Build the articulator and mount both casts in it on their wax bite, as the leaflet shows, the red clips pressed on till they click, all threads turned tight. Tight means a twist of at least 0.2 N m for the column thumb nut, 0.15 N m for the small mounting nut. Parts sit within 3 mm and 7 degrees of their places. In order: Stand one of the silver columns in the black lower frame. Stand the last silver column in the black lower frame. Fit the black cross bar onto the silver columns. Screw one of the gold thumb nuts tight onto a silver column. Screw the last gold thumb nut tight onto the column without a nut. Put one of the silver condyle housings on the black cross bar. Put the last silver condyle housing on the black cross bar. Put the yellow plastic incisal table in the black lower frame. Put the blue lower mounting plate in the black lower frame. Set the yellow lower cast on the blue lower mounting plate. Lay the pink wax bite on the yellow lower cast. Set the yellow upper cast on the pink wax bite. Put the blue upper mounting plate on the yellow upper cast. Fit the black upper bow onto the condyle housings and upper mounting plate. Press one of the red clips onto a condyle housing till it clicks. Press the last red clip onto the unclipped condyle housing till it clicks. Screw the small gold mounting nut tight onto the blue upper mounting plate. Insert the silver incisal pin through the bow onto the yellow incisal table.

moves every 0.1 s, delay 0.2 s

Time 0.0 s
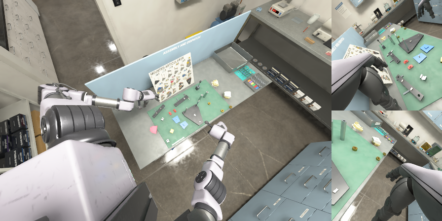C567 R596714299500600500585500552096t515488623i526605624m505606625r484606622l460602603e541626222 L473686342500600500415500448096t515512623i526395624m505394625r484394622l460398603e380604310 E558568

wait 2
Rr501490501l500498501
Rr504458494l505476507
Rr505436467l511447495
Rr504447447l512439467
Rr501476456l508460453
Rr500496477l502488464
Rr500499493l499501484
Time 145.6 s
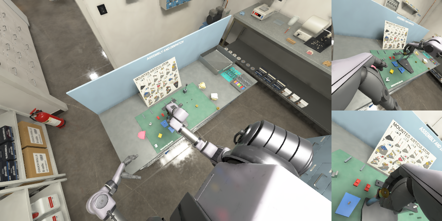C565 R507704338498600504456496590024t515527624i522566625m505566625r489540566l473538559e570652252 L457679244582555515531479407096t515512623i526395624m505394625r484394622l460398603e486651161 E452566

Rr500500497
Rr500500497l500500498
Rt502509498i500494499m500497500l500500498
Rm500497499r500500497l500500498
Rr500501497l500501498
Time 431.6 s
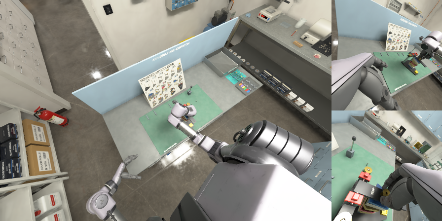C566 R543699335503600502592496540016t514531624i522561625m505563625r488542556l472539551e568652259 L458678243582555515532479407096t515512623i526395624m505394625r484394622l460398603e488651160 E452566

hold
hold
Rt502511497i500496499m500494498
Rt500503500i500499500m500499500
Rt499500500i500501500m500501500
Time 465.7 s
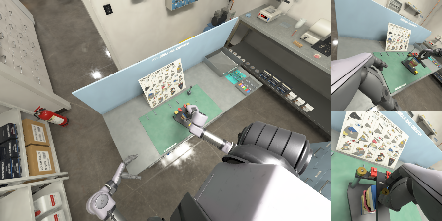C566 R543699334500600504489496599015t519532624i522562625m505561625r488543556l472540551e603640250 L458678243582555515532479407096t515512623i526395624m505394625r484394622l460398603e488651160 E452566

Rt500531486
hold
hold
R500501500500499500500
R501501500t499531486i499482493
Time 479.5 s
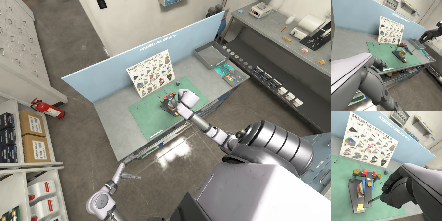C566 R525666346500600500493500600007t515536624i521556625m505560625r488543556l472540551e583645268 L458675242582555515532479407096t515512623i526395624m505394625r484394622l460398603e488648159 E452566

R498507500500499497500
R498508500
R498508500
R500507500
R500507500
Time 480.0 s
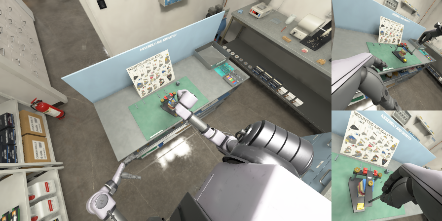C566 R525668346503600500492501600007t515536624i521556625m505559625r488543556l472540551e581646267 L458675242582555515532479408096t515512623i526395624m505394625r484394622l460398603e488648159 E452566

R500504500
R500501500
hold
hold
R500505500502500499500
R499511500504500498500
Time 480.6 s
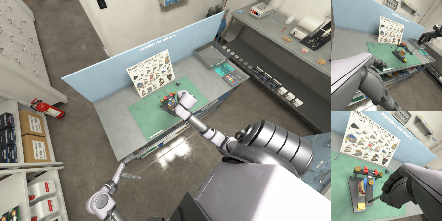C566 R525671346503600500492500600007t515536624i521556625m505559625r488543556l472540551e581646265 L458675242582555515532479407096t515512623i526395624m505394625r484394622l460398603e488648159 E452566

R499519499503500498500
R500526500
R501532501
R501533500i499493498m500489495
R500531500t501515495m500490495
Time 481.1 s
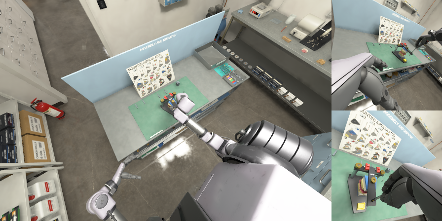C566 R525680346505600503492497600007t515536624i521556625m505560625r488543556l472540551e579647261 L458675242582555515532479407096t515512623i526395624m505394625r484394622l460398603e488648159 E452566

R500526500t501517493i499492497m500489494
R500519500t501516494i500493497m500490495
R500514500t501515495
R500510500i500494498
R500506500
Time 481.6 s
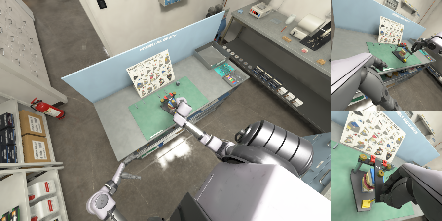C566 R525693346505600503492497600007t515536624i521556625m505559625r488543556l472540551e578647258 L458675242582555515532479407096t515512623i526395624m505394625r484394622l460398603e488648159 E452566

R500504500
hold
R500501500
hold
hold
R500498500
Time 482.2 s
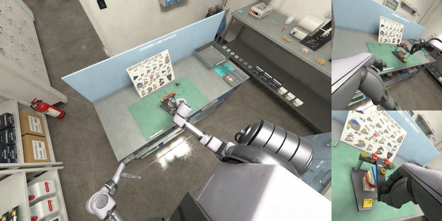C566 R525696346505600504492497600007t515536624i521556625m505559625r488543556l472540551e578647258 L458675242582555515532479407096t515512623i526395624m505394625r484394622l460398603e488648159 E452566

R500497500
R501497500500500501500
R501499500499500502500
R501501501
R500502501
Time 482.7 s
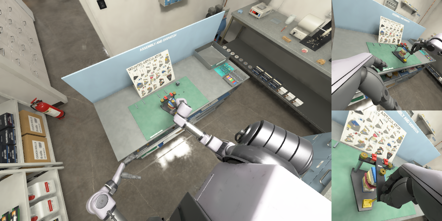C566 R525695346504600503492497600007t515536624i521556625m505559625r488543556l472540551e578647258 L458675242582555515532479407096t515512623i526395624m505394625r484394622l460398603e488648159 E452566

R500503500
hold
R500501500
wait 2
R500499500
R500497500
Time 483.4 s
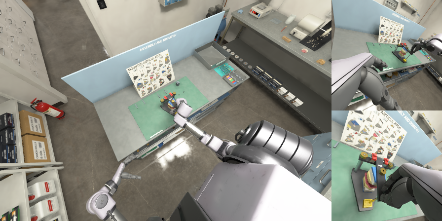C566 R525696346503600503492498600007t515536624i521556625m505559625r488543556l472540551e579647258 L458675242582555515532479407096t515512623i526395624m505394625r484394622l460398603e488648159 E452566

R500497500499500501500
R501499501498500502500
R501501501
R500502500499500501500
R499502499
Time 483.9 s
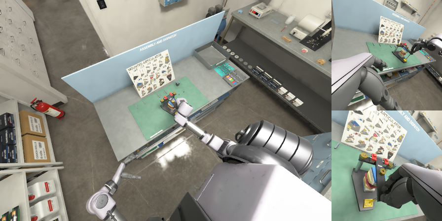C566 R525695346502600501492499600007t515536624i521556625m505559625r488543556l472540551e580647259 L458675242582555515532479407096t515512623i526395624m505394625r484394622l460398603e488648159 E452566

R500502500
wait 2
Rt501518493i500493497m500490495
Rt501520493i499492497m500489495
Rt501516495i500493498m500491496
Rt500505499i500498500m500497499
Rt500499500i500501500m500501500
hold
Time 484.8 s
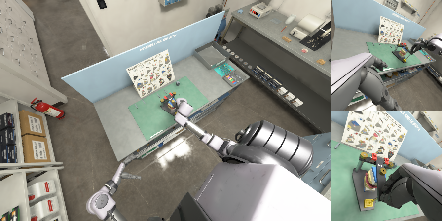C566 R525696346501600500492500600007t515536624i521556625m505559625r488543556l472540551e580646259 L458675242582555515532479407096t515512623i526395624m505394625r484394622l460398603e488648159 E452566

Rt500499500i500501500m500501500
Rt500499500i500501500
Rt500497500i500504500m500503500
Rt500493500i501508500m500507500r500499503l500499503
Rt500492500i501509500m500509500r500499505l501498505
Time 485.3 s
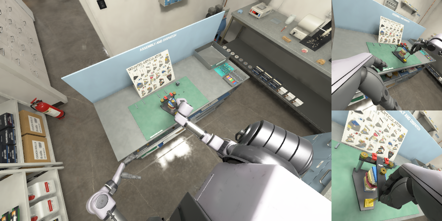C566 R525696346501600500492500600011t515534625i521558625m505561625r488543556l472540551e580646259 L458675242582555515532479407096t515512623i526395624m505394625r484394622l460398603e488648159 E452566

Rt500494500i501507500m500505500r500499505l501497506
Rm500501500r500499506l500499505
Rr500499505l500500504
Rr500499504
hold
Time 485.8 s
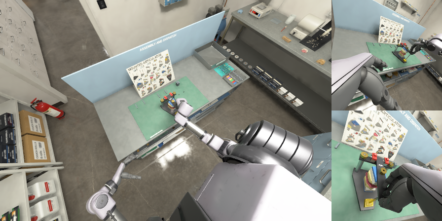C566 R525696346501600500492500600028t515526625i522567625m505569625r489541563l473537557e580646259 L458675242582555515532479407096t515512623i526395624m505394625r484394622l460398603e488648159 E452566

Rl500500501
Rr500500501
R500499500
R500495500
R500490500
R501483499
R503476496
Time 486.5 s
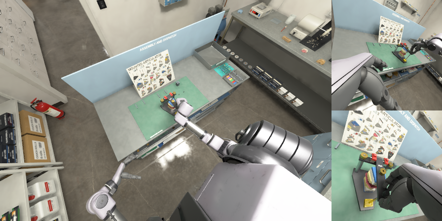C566 R525695346501600500492500600028t515525625i522568625m505568625r489540566l473538560e580646259 L458675242582555515532479407096t515512623i526395624m505394625r484394622l460398603e488648159 E452566

R510470489
R517467482
R523468476
R523472474
R522478476
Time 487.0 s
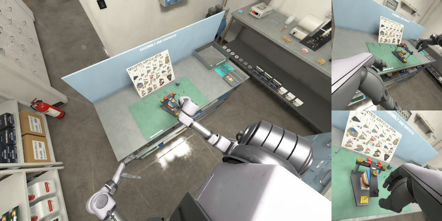C566 R529683342501600501492499600028t515525625i522568625m505568625r489540566l473538560e587645258 L458675242582555515532479407096t515512623i526395624m505394625r484394622l460398603e488648159 E452566

R520484479
R515492484
R510499489
R505504494
R502504498
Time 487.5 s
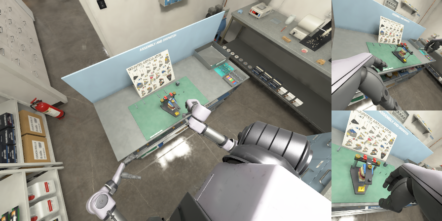C566 R540672330501600500492500600028t515525625i522568625m505568625r489540566l473538560e602638252 L458675242582555515532479407096t515512623i526395624m505394625r484394622l460398603e488647159 E452566

R500503499
hold
hold
hold
hold
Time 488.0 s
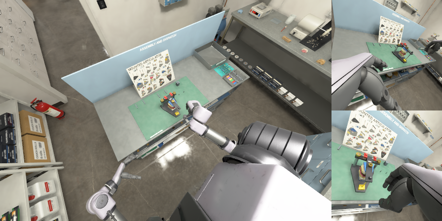C566 R541674329501600500492500600028t515525625i522568625m505568625r489540566l473538560e603637250 L458675242582555515532479407096t515512623i526395624m505394625r484394622l460398603e488648159 E452566

hold
hold
hold
hold
hold
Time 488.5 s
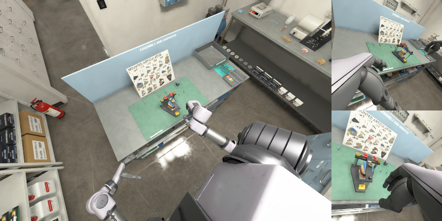C566 R541674329501600500492500600028t515525625i522568625m505568625r489540566l473538560e603637250 L458675242582555515532479407096t515512623i526395624m505394625r484394622l460398603e488648159 E452566

hold
hold
hold
hold
hold
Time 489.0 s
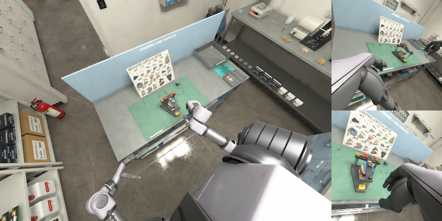C566 R541674329501600500492500600028t515525625i522568625m505568625r489540566l473538560e603637250 L458675242582555515532479407096t515512623i526395624m505394625r484394622l460398603e488648159 E452566

done
